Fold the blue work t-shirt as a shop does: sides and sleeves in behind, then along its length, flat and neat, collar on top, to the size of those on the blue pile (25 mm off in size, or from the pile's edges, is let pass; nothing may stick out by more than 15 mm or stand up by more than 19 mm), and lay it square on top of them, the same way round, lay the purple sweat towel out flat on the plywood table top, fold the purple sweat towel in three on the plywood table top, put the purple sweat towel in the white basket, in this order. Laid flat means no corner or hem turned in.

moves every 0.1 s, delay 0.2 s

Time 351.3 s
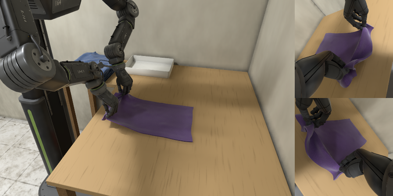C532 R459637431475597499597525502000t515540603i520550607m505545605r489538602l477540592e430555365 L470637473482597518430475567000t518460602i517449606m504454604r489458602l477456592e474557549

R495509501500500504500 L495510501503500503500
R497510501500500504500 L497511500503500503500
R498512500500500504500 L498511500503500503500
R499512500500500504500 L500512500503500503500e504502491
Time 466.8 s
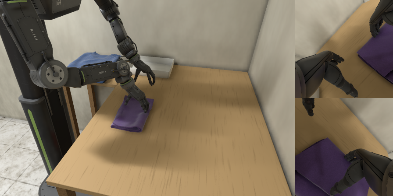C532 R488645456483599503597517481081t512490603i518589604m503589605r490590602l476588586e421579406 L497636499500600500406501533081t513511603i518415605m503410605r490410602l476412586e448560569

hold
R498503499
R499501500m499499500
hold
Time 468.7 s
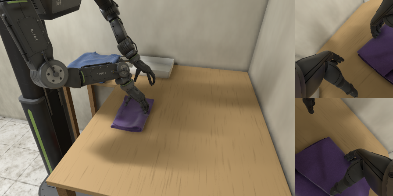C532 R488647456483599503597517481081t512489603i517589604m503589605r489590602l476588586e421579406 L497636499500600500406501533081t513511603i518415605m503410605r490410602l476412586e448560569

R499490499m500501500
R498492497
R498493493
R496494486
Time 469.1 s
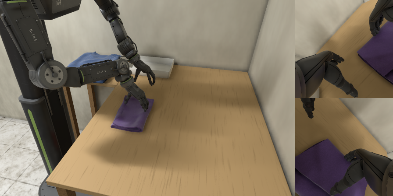C532 R488643456483599503597517481081t512489603i517589604m503589605r489590602l476588586e421579405 L497636499500600500406501533081t513511603i518415605m503410605r490410602l476412586e448560569

R494495479
R493496475
R493497474
R494499477
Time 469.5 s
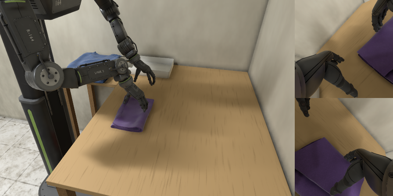C532 R487641451483599503597517481081t512489603i517589604m503590605r489590602l476588586e419579402 L497636499500600500406501533081t513511603i518415605m503410605r490410602l476412586e448560569

R495500481500500501500
R496502485
R497503488
R497504491
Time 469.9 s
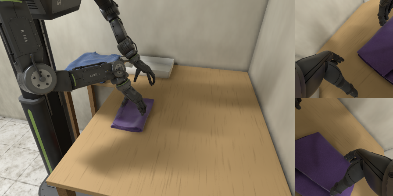C532 R485641444483598504597518481081t512489603i517589604m503590605r489590602l476588586e416578396 L497636499500600500406501533081t513511603i518415605m503410605r490410602l476412586e448560569

R497505494
R498506496
R498507498
R499508499
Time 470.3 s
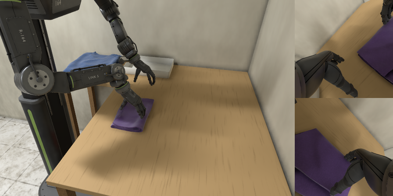C532 R484642441482598504597518481081t512489603i517589604m503590605r489590602l476588586e415578394 L497636499501600500406501533081t513511603i518415605m503410605r490410602l476412586e448560569

R499508500
R499506499
hold
hold
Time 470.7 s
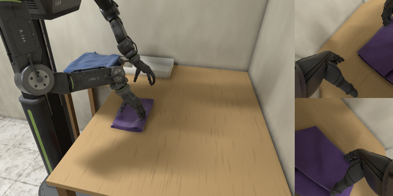C532 R484645441482598504597518481081t512489603i517589604m503590605r489590603l476588586e415578394 L497636499500600500406501533081t513511603i518415605m503410605r490410602l476412586e448560569

hold
R499500500
R499501500
R499503500
R499505500
R498506500
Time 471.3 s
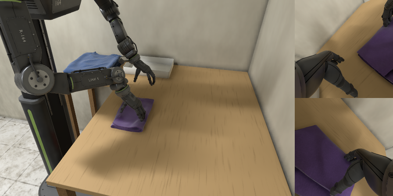C532 R484646441482598504597518481081t512489603i517589604m503590605r489590603l476588586e415578394 L497636499500600500406501533081t513511603i518415605m503410605r490410602l476412586e448560569

R498506500
R498506500
R499504499
R499502499r501500499
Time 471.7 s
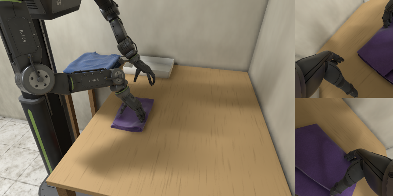C532 R484647441482598503597518481081t512489603i518589604m503590605r489590603l476588586e415578395 L497636499501600500406501533081t513511603i518415605m503410605r490410602l476412586e448560569

R499501499
hold
hold
hold
hold
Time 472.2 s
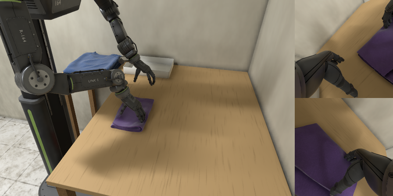C532 R484648441483598503597517481081t512489603i518589604m503590605r490590602l476588586e415578395 L497636499501600500406501533081t513511603i518415605m503410605r490410602l476412586e448560569

Ri500499500m501500501r500500501
Ri500498500
Ri500497501
Ri500496501
Ri500495502m500501500
Ri500494502
Ri500494502
Ri500494501
R498498500i500495501r499501499
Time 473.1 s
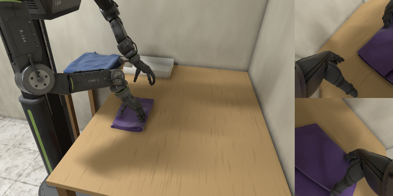C532 R484648441483599503597517481081t512489603i518585605m504589605r490590603l476588586e415578395 L497636499501600500406501533081t513511603i518415605m503410605r490410602l476412586e448560569

R498495500501500500500
R498492500
R499491500m500501500
R499491499500500500500i500504499
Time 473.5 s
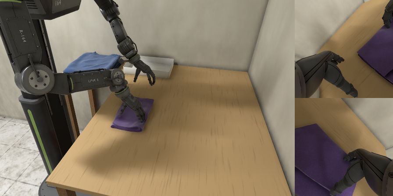C532 R484647441483599503597517481081t512490603i517581606m503590605r489590602l476588586e414578395 L497636499500600500406501533081t513511603i518415605m503410605r490410602l476412586e448560569

R499490499500500499500i500508498r500499501 L499499499
R499490499500500498500i500509498m500499500 L498500496
R498491498499500498500 L497500492500499500500
R497492497499500497500 L496500488
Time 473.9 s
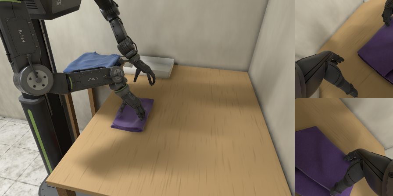C532 R484644441484599504597517481081t512490603i517583606m503590605r489591602l476588586e414578394 L497636499500600500406501533081t513511603i518415605m503410605r490410602l476412586e448560569

R496492495499500496500 L496500485
R495492493500500496500 L495500482500499500500
R495492490500501496500 L495501480
R495493489499501496500 L494501478500498500500
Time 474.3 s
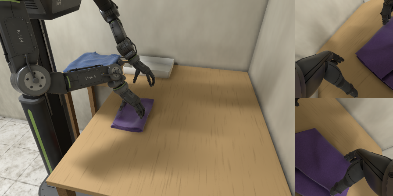C532 R484642440487599503597514481081t512490603i517589604m503590605r489590603l476588586e412578393 L496636496500600500405500532081t513511603i518415605m503410605r490410602l476412586e447562567

R495494489499501495500 L494501477
R494496490499501496500 L494501477500498500500
R494497492499501496500 L494501477
R495497493499500497500 L494501477500498500500
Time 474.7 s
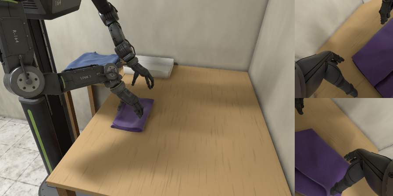C532 R482639437491600502598509480081t512489603i517589604m503590605r489590603l476588586e409577389 L494637489500600500405500531081t513511603i518415605m503410605r490410602l476412586e447566562

R496498493499500497500 L494501479
R496498494500500497500 L495500481e502509484
R496499494500500497500 L495500483500499500500e503507486
R496500495500500497500 L496500485500499500500
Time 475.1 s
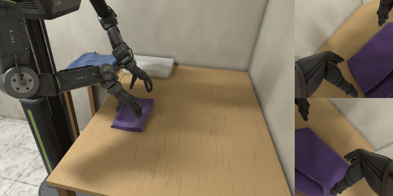C532 R481638434495600501598505480081t512489603i517589604m503589605r489590603l476588586e406577387 L493637481500600500404500529081t513511603i518415605m503410605r490410602l476412586e446570556

R496500495499500497500 L497500489
L498500493
hold
hold
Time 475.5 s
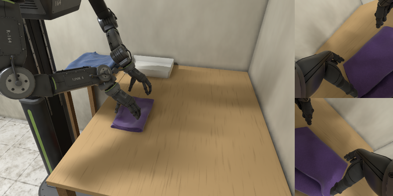C532 R480638432499600501598501479081t512489603i517589604m503589605r489590603l476588586e404576386 L491638476500600500404500528081t513511603i518415605m503410605r490410602l476412586e446572552

hold
hold
hold
R499500501
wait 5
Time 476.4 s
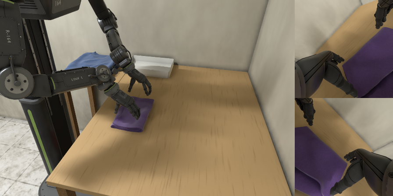C532 R480638432500600500598500480081t512489603i517589604m503589605r489590603l476588586e403576386 L491638475500600500404500528081t513511603i518415605m503410605r490410602l476412586e446572552

hold
hold
hold
hold
hold
hold
R499499500
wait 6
R500501501t500505502i500499501m500499500r500499500l500499501 L499501500t500499501i500499500m500501500r500501500l500501500
R500502501i500495501m500495500r500495500l501496502 L499503499t500495501i500501500m500505500r500505500l500503502
R501504501 L499504499500501500500r500505500l500503502
R501505501t500504501i500498501m500501500 L499506499t500496501m500501500
R501506501500499499500t500501500m500499500 L499507498500502499500t500489502i500505501m500502500
R501506501 L498508498500502499500t500501500i500501500m500501500
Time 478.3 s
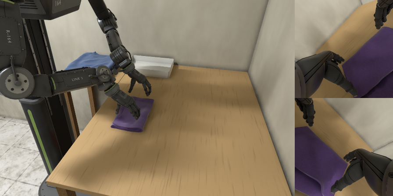C532 R480639433500600500598500480079t512494605i517585605m504586605r489586603l477585587e404576386 L491639475500600500404500528080t513508604i518416606m503414605r490414602l476414587e446573551

R501508501i500499500 L498508499499503499500t500493502i500504501m500504500
R501509501499499499500t500499500 L498509499t500504499i500497499m500501500
R500509501 L499509500500502499500t500497501i500501500m500502500
R499509500 L499510500t500505499i500497499m500499500
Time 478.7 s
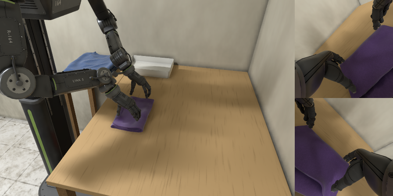C532 R481641433500600500598500480077t513495605i517585606m504585605r489585603l477584588e404577387 L491641475501600500405501530074t513503605i518418606m503416605r490415602l476415588e446573550

R499509500500500499500e503500501 L499510500500501500500
R499509500 L499509500
R499508500 L499508500
R499507501 L499507500
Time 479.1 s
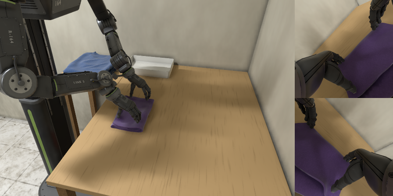C532 R481645433501600500598499481078t512494605i517584605m504585605r489585603l477584588e404577388 L491645475501600500405501532075t513504605i518417605m503416605r490415602l476415588e446574549

R499506500 L499506500
R499505500 L499505500
hold
hold
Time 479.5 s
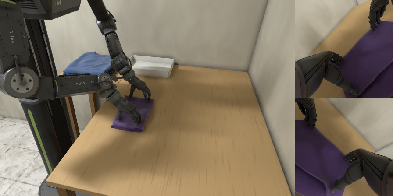C532 R481647433501600500598498481078t512494605i517584605m504585605r489585603l477584588e405577389 L491647475501600499405501532077t513506605i518416605m503416605r490415602l476415588e445574548

hold
hold
R500501500 L499501500
R500503500 L500503500
R500506500 L500506500
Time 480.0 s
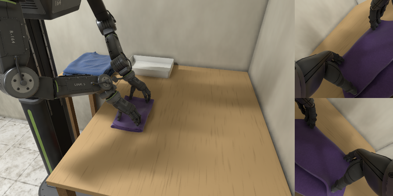C532 R481648433502600500598498481078t512494605i517584605m504585605r489585603l477584588e405577389 L491648475501600500405501532077t513506605i518416605m503416605r490415602l476415588e445574548

R499507500 L500507500
R499507500 L499507500
R499506500 L499505500
R499504500 L499504500t500499500
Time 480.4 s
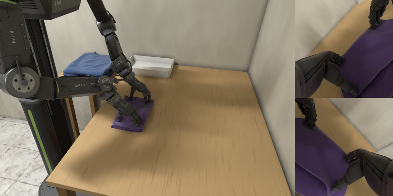C532 R481650433502600500598498481078t512494605i517584605m504585605r489585603l477584588e405578390 L491650475501600499405501532078t513506605i518416605m503416605r490415602l476415588e445575547

R499502500r501500499
hold
Rm500499500 L500502500
R499503500 Lm500499500
hold
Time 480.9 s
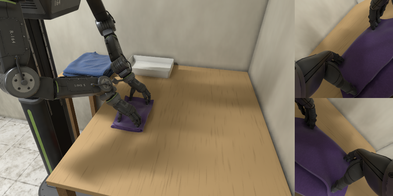C532 R481650433502600499598498481078t512494605i517585605m503585605r490585602l477584588e405578390 L491651475501600499405501532078t512507604i518416605m503416605r490415602l476415588e445575547

Lt501498500
L499503500
Rt501501499r500500501 Lt501498501i500500501
hold
Rm500499501
Ri501499500 Lt501498501m500500501
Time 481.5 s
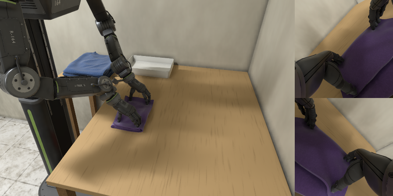C532 R481650433502600499598498481078t512494604i517585605m503585605r490585602l477584588e405578390 L491651475501600499405501532078t512506604i518415606m503415605r490415602l476415588e445575547

R500502500
Rt500501501 Lt501497501m500502501r500505500l500504502
Rt500504501i500496500m499496501r500497500l500498501 L500503500t501491502i500503501m500504500
Rm499496501r500496500 Lt501482502i500507501m500506500
R499503500t500506500i500496500m500496500r500498500l499502499 Lt501476502i500510502m500507500
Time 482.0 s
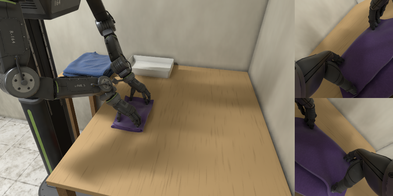C532 R481650433502600499598498481078t513494604i518584605m504585605r490585603l477584588e405578390 L491651475501600499405501532077t512505605i517416606m503416605r490417602l476417589e445575547

Rt500506501i500497501m500499500r500494500l500499501
Rt500515501i500492501m500496500r500494500l500495503 Lt501483499i500508501m500506500r500502500l500501501
Rt501524500i499487501m500493500r500493500l500493503 L499503501t501487499i500507501r500502500
Rt501523500i500487501m500492500r500496500 Li500507500m500504500r500503500l500502501
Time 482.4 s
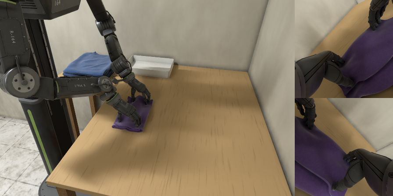C532 R481650433502600499598498481073t513498604i518582605m503584605r490581602l477584588e405578390 L491650474501600499405501532056t512490607i517422607m503421605r490420602l476419590e445575547

Rt501520498i500488500m500491500r500495500l500495502 Lt501491498i500507499m500505500r500504500l500503501
Rt501511498i500491499m500491500r500494500l500495501 L500503500t501488496i500513498m500511499r500504500l501504501
Rt500502499i500496499m500494500r500496500l500496501 Li500514497m500514499r500509500l501509501
Rt500489501i500503500m500497501r500501500l500501500 Lt501496498i500510498r500513500l500512501
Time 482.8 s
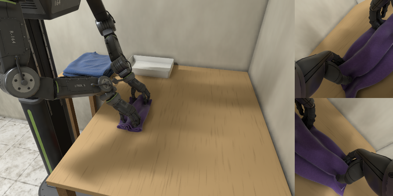C532 R481650433502600499598498481041t513520604i518570606m503577605r490575602l477576591e405578390 L491650474501600499405501532042t513481606i517427607m503426605r490424602l476422591e445575547

Rt500483501i500507500m500500501r500504500l500502500 Lt500501499i500507499m500508500r500516500l500515500
Rt500482501i500508500 Lt500503500i500504500r500512500
Rt500485499i500508499r500504500l500501499 Lt500503501i500502500
Rt500488499i500507499 L498503501t500503501m500502501l500502500
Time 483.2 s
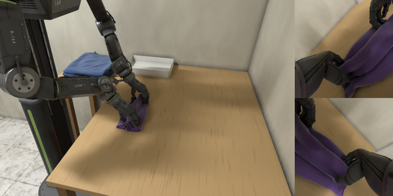C532 R481650433502600499598498481048t513512605i517570606m503575605r490574602l477576592e405578390 L491650474501600499405502532026t513476603i517437605m503438604r490438602l477437592e445575547

Rt500491499i500506499 Lt499503501r500503500l500502500
Ri501505500m500499500r499502500 Lr500503500
Rt500497500 Lr500503500l500502500
Rt500502500i501500500m500497500r499499500l500501500
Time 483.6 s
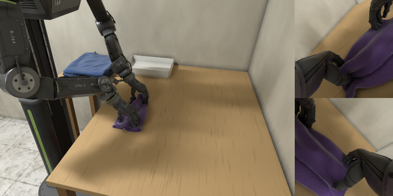C532 R481650433502600499598498481064t513499604i517575605m503576605r490575602l477574592e405578390 L491650474501600499405502532027t513478604i517437605m503440605r490441602l477441591e445575547

Rt500507501i500497500m500498500r500495500l500498500 Lt499505500i500498500m500498500r500498500l500497501
Rt500516501i500492500m500496500r500494500l500497500 Lt499511501i500493501m500492501r500490500l500488501
Rt501525499i500487500m500493500 Lt500515500i500490500m500488500r500488500l500486501
Rt501525498i500486500m500493500r500496500l499498500 Lt500514500i500490500m500488500r500487500l501489500
Rt501519497i500488499m500492500r500494500l499496500 Lt500513500i501492500m501489500r500489499
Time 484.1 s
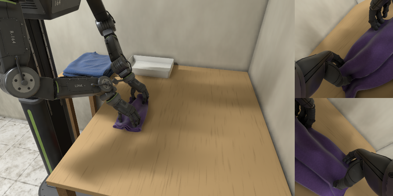C532 R481650433502600499598498481056t512505605i517572605m504575605r489572602l477571592e405578390 L491650474501600499405502532035t513483604i517435605m503437605r490437603l477435593e445575547

Rt501509498i500491499m500490500r500490500l500491500 Lt500510500i501494500m501492500r500491499l500497499
Rt500502500m500490500r500489500l500490500 L500503500t500508500m501494500
Rt500499501l500493500 Lt500501500i500501500m500500501r500501500l500500499
Rt500496501i500500501m500498500r500499500l500499500 Lt500490500i500504500m500502501r500508500l500503499
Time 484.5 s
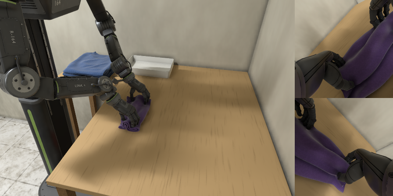C532 R481650433502600499598498481027t513524603i517561605m504567605r489564602l477565592e405578390 L491651474501600499405501532057t513495604i518426605m504426605r490424602l477427592e445575547

Rt500490501i500507501m500504501r500507500l500508500 Lt501481499i499509500m500505500
Rt500486501i500511501m500507501r500511500l500512500 Lt502473497i499513500m500507500
Rt500486501i500511500r500511500 Lt502477496i499513499m500507499r500504500l499500499
Rt500488501i500510500m500506501r500510500l500505499 Lt501488498i500510499m500506500r500506500l499504500
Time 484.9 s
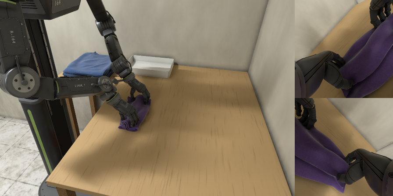C532 R481650433502600499598498481032t513519604i517561605m504566605r489562602l477565592e405578390 L491651474501600499405501532046t513487604i518428605m504428605r490430602l478431592e445575547

Rt500491500i500508499r500507500 Lt500498500m500506500r500508500l500507500
Rt500493499i501507499r500506500 Lt499503501i500505500r500508500l500507500
Rt500499500i501501500m500498500r500499500l500499500 L499503501t499503501i500504500l500505500
Rt500508500i500496501m500498500r500494500l500495500 Lt499506501i500501500m500500501r500501500l500500501
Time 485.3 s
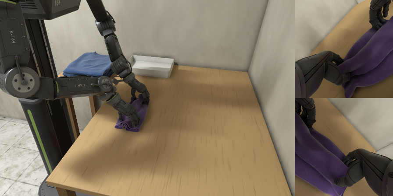C532 R481650433502600499598498481051t513507605i517570605m504572605r490572602l477572592e405578390 L491651474502600499405502532025t514473602i518436605m504435604r490436602l477436592e445575547

Rt501517499i500491500m500496500r500493500 Lt499511502i500497500m500497501r500496500l500495500
Rt501525496i500487499m500494499 Lt499514502i500495501m500495501r500493500l501493500
Rt501523495i500487498m500493499r500496500l500497500 Lt499514501i500495500r500492500l500493500
Rt501512498i500491499m500493500r500493500l500495500 Lt500513500i500495500m500495500r500493500l500495500
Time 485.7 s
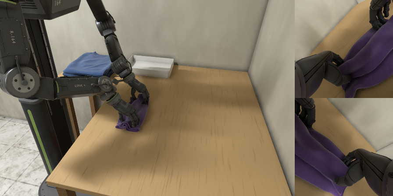C532 R481650433502600499598498481041t513515604i518567605m504570605r490568602l477568592e405578390 L491651474502600499405502532030t513479604i517436605m504436605r490437602l477436592e445575547

Rt500502500m500494500r500492500l500493500 Lt500511500i500495500m500495501
R499503500t500497501i500496500r500493500l500494500 Lt500509500r500499500
Rt500497501i500497500m500497500r500495500l500496500 Lt500502501i500499501m500498501r500503500l500502500
Rt500495501i500500501r500499500l500500501 Lt500491500i500504500m500501500r500508500l500506500
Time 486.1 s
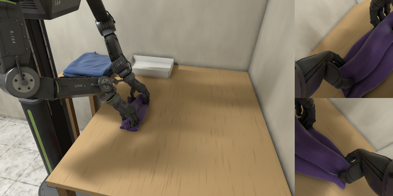C532 R481650433502600499598498481022t513527602i518560605m504564604r490561602l477562592e405578390 L491651474501600499405501532045t513490604i517432605m504432605r490430602l477429592e445575547

Rt500491502i500504501m500501501r500504500l500505500 L499503500t501481498i500508499m500504500l500506500
Rt499488502i500506501m500503501r500507500l500508500 Lt502474495i500512498m500506499
Rt499489501i500507500r500507500 L499502500i500511498m500506499r500504500l500502500
Rt500490501i500507500m499502501r500507500l500504500 L499502501t501490498i500508499m500505500r500505500l500504500
